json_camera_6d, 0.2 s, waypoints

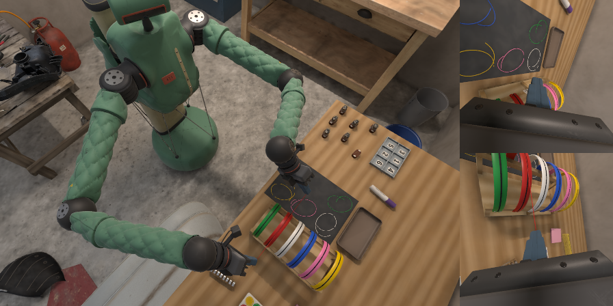R 71 339 732, 71 37 59, 59 13 -79, 0. L 271 131 827, 56 68 47, 50 17 -85, 0. Base. Camera 1779, -2 -42 -91
{"right": {"position": [0.071, 0.339, 0.732], "rotation": [0.370, -0.920, 0.128, 0.594, 0.128, -0.794], "gripper": 0.000}, "left": {"position": [0.271, 0.131, 0.827], "rotation": [0.661, -0.708, 0.249, 0.505, 0.173, -0.846], "gripper": 0.000}, "base": [0.000, 0.000, 0.000]}

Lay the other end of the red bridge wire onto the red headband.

{"right": {"position": [0.070, 0.342, 0.741], "rotation": [0.367, -0.924, 0.113, 0.598, 0.141, -0.789], "gripper": 0.000}, "left": {"position": [0.271, 0.137, 0.836], "rotation": [0.662, -0.702, 0.263, 0.516, 0.172, -0.839], "gripper": 0.000}, "base": [0.000, 0.000, 0.000]}
